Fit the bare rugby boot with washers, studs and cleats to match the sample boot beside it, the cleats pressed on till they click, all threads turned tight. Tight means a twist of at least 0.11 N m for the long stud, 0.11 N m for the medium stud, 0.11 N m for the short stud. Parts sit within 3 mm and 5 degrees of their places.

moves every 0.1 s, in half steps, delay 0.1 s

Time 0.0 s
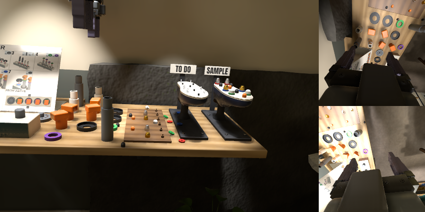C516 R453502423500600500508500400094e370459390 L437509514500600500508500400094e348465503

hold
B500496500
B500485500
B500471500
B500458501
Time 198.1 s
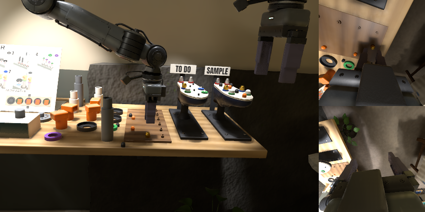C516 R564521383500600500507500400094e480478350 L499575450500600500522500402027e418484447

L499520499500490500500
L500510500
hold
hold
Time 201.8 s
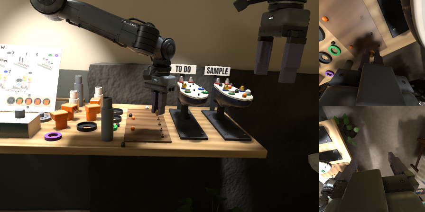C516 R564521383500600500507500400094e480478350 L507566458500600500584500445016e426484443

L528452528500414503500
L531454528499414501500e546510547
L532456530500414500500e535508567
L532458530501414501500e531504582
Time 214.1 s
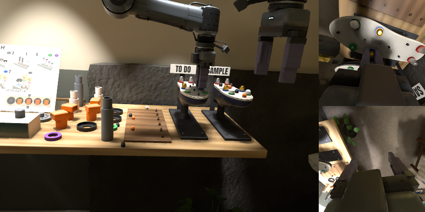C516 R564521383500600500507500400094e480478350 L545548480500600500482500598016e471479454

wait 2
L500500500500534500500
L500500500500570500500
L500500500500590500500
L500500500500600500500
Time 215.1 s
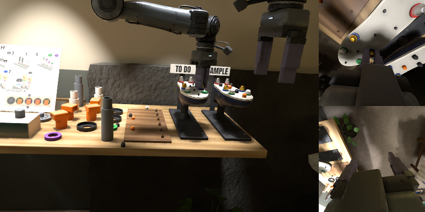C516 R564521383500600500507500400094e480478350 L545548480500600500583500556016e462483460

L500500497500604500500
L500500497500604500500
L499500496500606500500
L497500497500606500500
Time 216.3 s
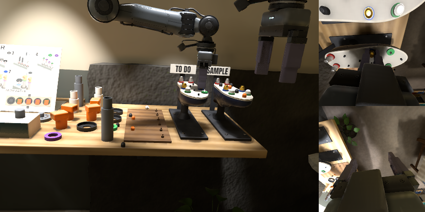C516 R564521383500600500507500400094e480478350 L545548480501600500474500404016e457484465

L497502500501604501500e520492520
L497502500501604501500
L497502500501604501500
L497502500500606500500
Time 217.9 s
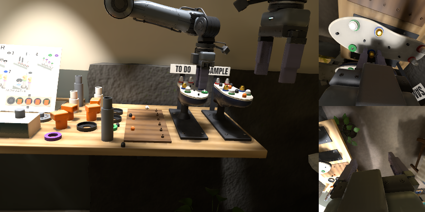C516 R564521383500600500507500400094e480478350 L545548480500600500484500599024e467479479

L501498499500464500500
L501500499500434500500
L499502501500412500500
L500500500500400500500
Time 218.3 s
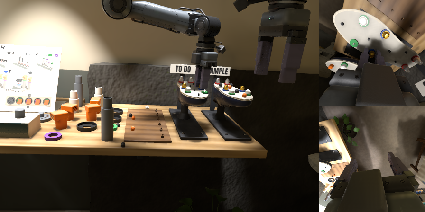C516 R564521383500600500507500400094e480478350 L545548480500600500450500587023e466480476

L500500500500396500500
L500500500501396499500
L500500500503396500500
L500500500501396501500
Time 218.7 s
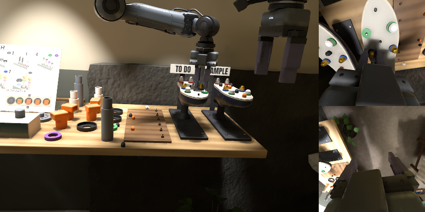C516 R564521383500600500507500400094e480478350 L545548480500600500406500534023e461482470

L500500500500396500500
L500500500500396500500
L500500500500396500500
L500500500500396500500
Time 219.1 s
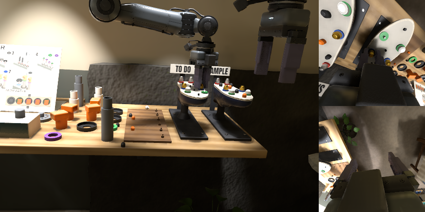C516 R564521383500600500507500400094e480478350 L545548480500600500416500446023e458484466

L500500500501396499500
L500500500503396500500
L500500500501396501500
L501500501500396500500
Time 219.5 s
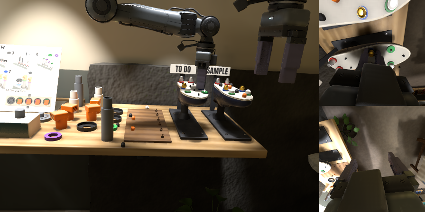C516 R564521383500600500507500400094e480478350 L545548480500600500481500402023e456484464

L501500501500396500500
L500500500500396500500
L500500500500396500500
L499500499500396500500
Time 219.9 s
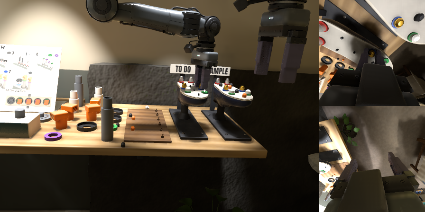C516 R564521383500600500507500400094e480478350 L545548480500600500558500419023e457484462

L500500500500396500500
L500500500500396500500e526494489
L501498501501396501500
L501500499501396501500
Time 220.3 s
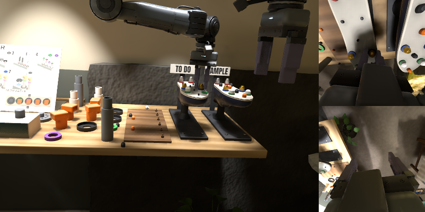C516 R564521383500600500507500400094e480478350 L545548480500600500599500486023e461483460

L500500500500396500500
L500500500500396500500
L500500500501396501500
L500500500501396501500e520490486
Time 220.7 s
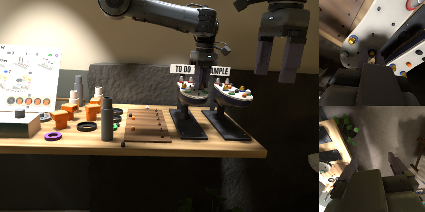C516 R564521383500600500507500400094e480478350 L545548480500600500578500562023e468481456

L500500500500396500500e503498497
L497500503500398500500e497502503
L500500500500408500500e500500500
L500500500500422500500e500498500
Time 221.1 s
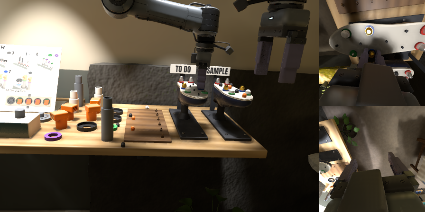C516 R564521383500600500507500400094e480478350 L545548480500600500511500599023e470479454

L500500500500454500500
hold
L500500500500498500500
L500500500500500500485
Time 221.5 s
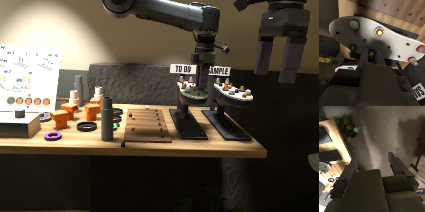C516 R564521383500600500507500400094e480478350 L545548480500600500483500598023e471479453

hold
hold
hold
hold
hold
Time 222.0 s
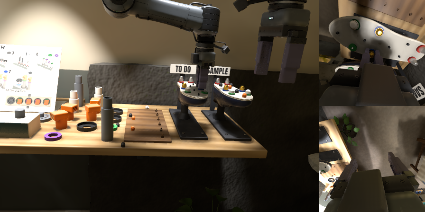C516 R564521383500600500507500400094e480478350 L545548480500600500483500599016e471479453

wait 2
L500500500500534500500
L500500500500568500500
L500500500500586500500
L500500500500598500500
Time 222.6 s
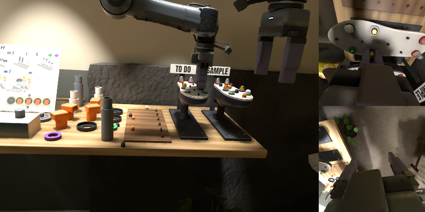C516 R564521383500600500507500400094e480478350 L545548480500600500508500600016e469480455

L500500500500604500500
L500500497500604500500
L500500497500604500500
L500500497500604500500
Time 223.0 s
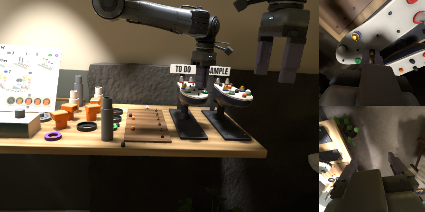C516 R564521383500600500507500400094e480478350 L545548480500600500575500566016e463482459

L500500497500604500500
L499500499500604500500
L499500499500604500500
L497500497500604500500
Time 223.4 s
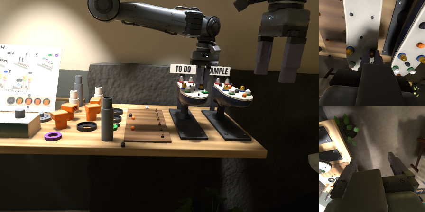C516 R564521383500600500507500400094e480478350 L545548480500600500600500492016e458484462

L497500497500604500500
L497500497500604500500
L497500497500604500500
L497500497500604500500
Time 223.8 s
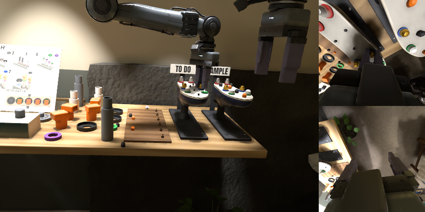C516 R564521383500600500507500400094e480478350 L545548480500600500564500423016e457484463

L496500499500602500500
L496500499500602500500
L496502499500604503500
L496502499501604501500
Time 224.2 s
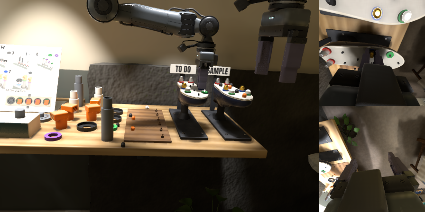C516 R564521383500600500507500400094e480478350 L545548480501600500491500400016e457484465

L497502500501604501500
L497502500501604501500e520494523
L497502500500604500500
L497502500500604500500
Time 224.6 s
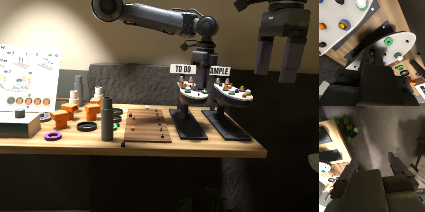C516 R564521383500600500507500400094e480478350 L545548480500600500422500437016e460483468

L497502500501604501500
L499502501501600501500
L499502501500592500500
L499502501500578500500
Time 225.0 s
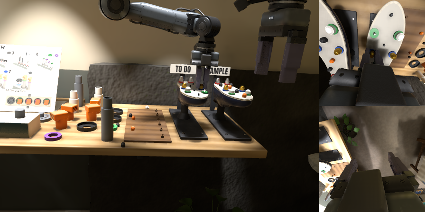C516 R564521383500600500507500400094e480478350 L545548480500600500401500511016e465481474

L499502501500544500500
L499502501500514500500
hold
hold
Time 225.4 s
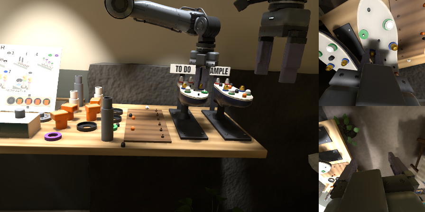C516 R564521383500600500507500400094e480478350 L545548480500600500411500546016e467479479

L499502501500516500500e497500500
L499502501500534500500
L499502501500540500500e499500501
L499502501500540500500
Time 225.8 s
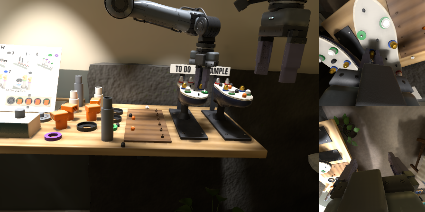C516 R564521383500600500507500400094e480478350 L545548480500600500418500558016e467478479

L499502501500540500500e497502500
L500502500500540500500
L500502500500540500500e499500501
L500502500500540500500
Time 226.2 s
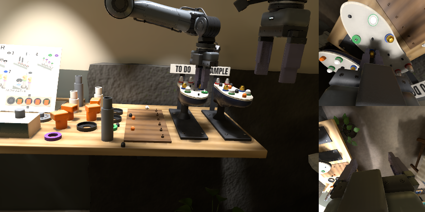C516 R564521383500600500507500400094e480478350 L545548480500600500440500580016e467478480

L500502500500530500500e499500504
L500500500500488500500e499502496
hold
hold
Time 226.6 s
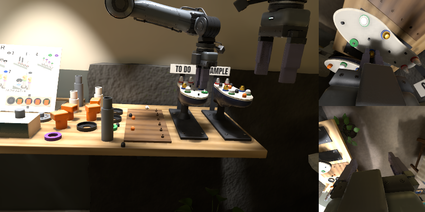C516 R564521383500600500507500400094e480478350 L545548480500600500452500588016e467478479

hold
hold
L500500500500524500500e499502496
L500500500500550500500e499502496
L500500500500560500500e500500500
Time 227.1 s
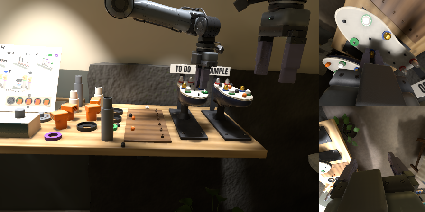C516 R564521383500600500507500400094e480478350 L545548480500600500455500589016e467479479

L500500500500562500500e500500500
L500500500500564500500e501498501
L500500500500558500510e501498501
L501500499500536500507
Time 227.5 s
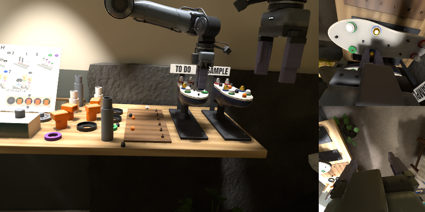C516 R564521383500600500507500400094e480478350 L545548480499600500500500600017e467479479

hold
hold
L500498500
L500486500e497506477
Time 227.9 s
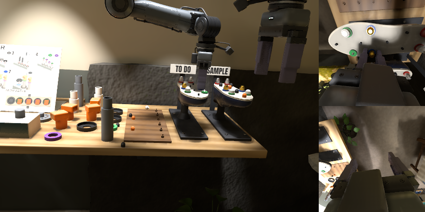C516 R564521383500600500507500400094e480478350 L545548480500600500516500599027e467478479

L496472501499498499500e493512453
L473468510499484499500e478520429
L446472525500464500500e457526416
L426486534501442501500e435524429
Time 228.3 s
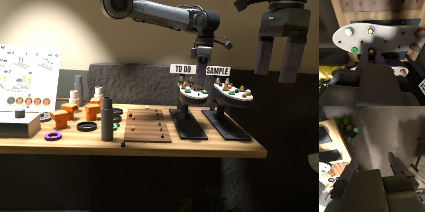C516 R564521383500600500507500400094e480478350 L543543481501600499511501599024e465481470

L422498541500428500503e428520456
L429510545500422500500
L440518548500418500500
L447524549500416500500
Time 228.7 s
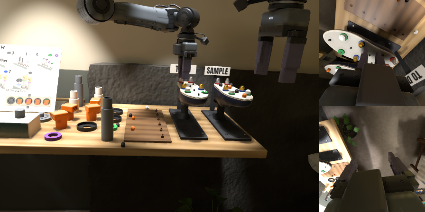C516 R564521383500600500507500400094e480478350 L527542489501600499460501592024e451485458

L455526551499416499500
L459530549499416499500
L463532551499416499500
L466534551499416499500
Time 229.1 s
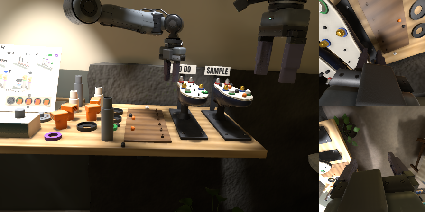C516 R564521383500600500507500400094e480478350 L516548501502600499413502549027e441486460

L469534551499416499500
L467534549499416499500
L467534549499416499500
L469536551496418499500
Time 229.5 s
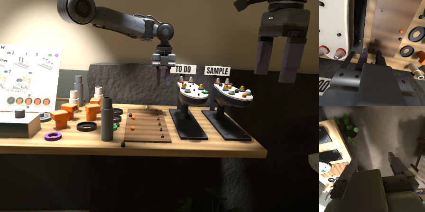C516 R564521383500600500507500400094e480478350 L509556512504600499401504485027e436487462

L469536554496418499500
L469538554496418499500
L464540555497418500500
L466542556497422500500
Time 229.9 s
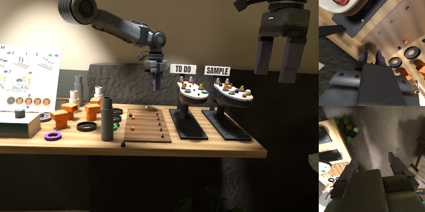C516 R564521383500600500507500400094e480478350 L502564524506600498430503428027e438487463

L467546555497430500500
L474546545497442500500
L481542532499456499500
L491532517499476499500
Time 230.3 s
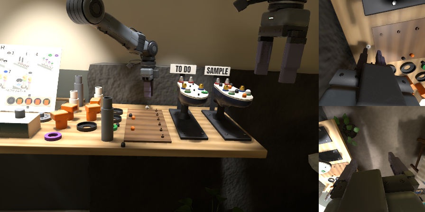C516 R564521383500600500507500400094e480478350 L495574536507600499478500403027e443486467

L497522506500492500500
L501510501
L501504499
hold
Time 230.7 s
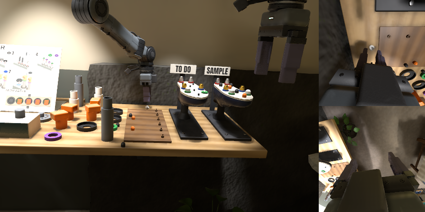C516 R564521383500600500507500400094e480478350 L494579538507600499489500401027e445486470

hold
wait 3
L500508500
L500518500
L501524501
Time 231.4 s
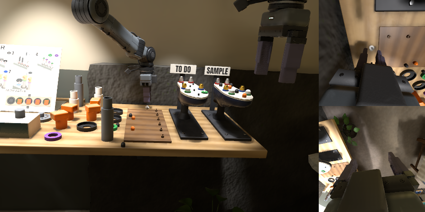C516 R564521383500600500507500400094e480478350 L494580538507600499489500401027e445485470

L501526501501502501500
L501522501
L501516499500500500500
L503510500
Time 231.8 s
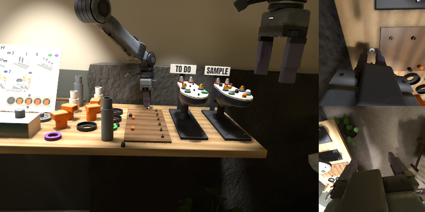C516 R564521383500600500507500400094e480478350 L494585538507600499488500401027e447485474

L500506500
hold
L500502500
L500500500500500500483
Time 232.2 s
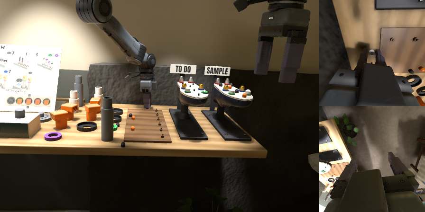C516 R564521383500600500507500400094e480478350 L494587538507600499488500401027e447485475

hold
L500500500
hold
hold
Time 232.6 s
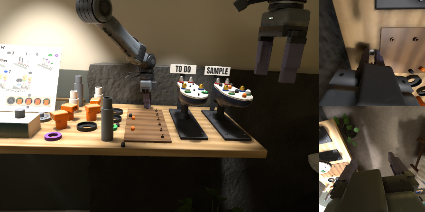C516 R564521383500600500507500400094e480478350 L494587538507600499488500401017e447485475

hold
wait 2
L500486500
L497474500501502501500
L493472499507510507500e483506480
